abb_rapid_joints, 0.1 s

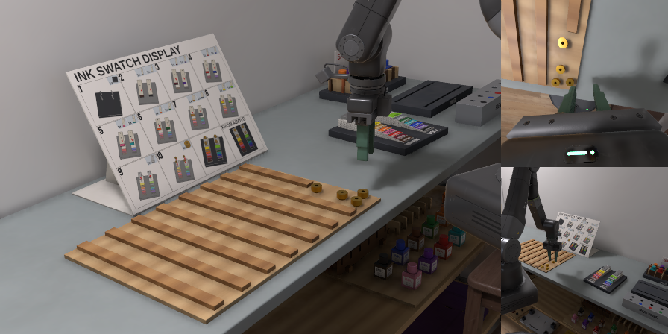R joints -35 37 117 -1 26 -3, 370 139 91, 0 0 -100, 62 -78 1, 32. Torso joints 466. Base. Camera -626 911 566, 82 -43 -37, -48 -88 -4
MoveAbsJ [-35.4,37.1,116.9,-0.6,25.9,-2.6], vmax, fine, tool0;
g_MoveTo 31.8;
Set_torso [466.5];
Set_base [0.0,0.0,0.0];

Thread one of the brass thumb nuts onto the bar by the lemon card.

MoveAbsJ [-40.7,39.1,118.9,-0.6,21.9,1.3], vmax, fine, tool0;
Set_base [0.0,-0.1,0.0];
